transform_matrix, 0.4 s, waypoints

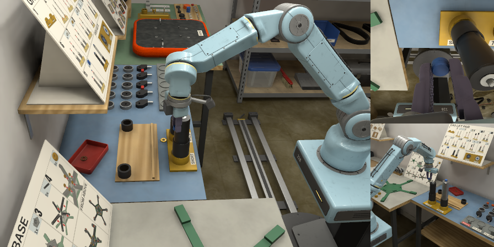R 644 18 207, 0 1 -100, 22 -97 -1, 18. Camera 740 858 848, -11 -80 -59, -99 10 6
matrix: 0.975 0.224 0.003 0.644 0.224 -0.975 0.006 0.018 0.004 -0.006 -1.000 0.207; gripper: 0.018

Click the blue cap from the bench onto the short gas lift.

matrix: 0.978 0.210 -0.004 0.620 0.210 -0.978 -0.001 -0.040 -0.004 0.000 -1.000 0.241; gripper: 0.000
